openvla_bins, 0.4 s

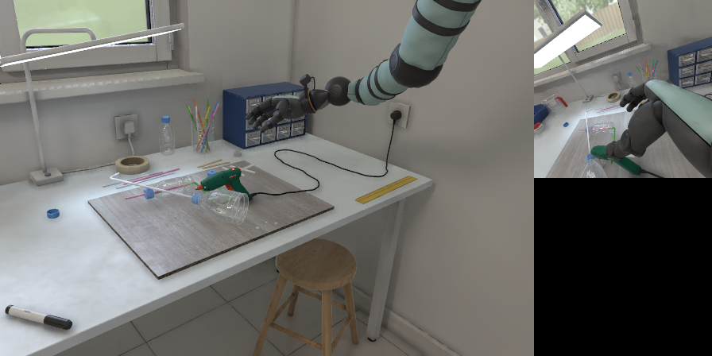R -26 -152 1169, -77 64 -9, -44 -42 80, 70, tips 15 4 125, 24 89 125, 5 89 125, -15 89 122, -37 89 109. Base. Camera 578, 4 -91 -40

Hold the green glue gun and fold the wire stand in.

127 154 139 128 128 128 186 128 128 128 128 128 128 128 128 128 128 128 128 128 128 128 128 128 128
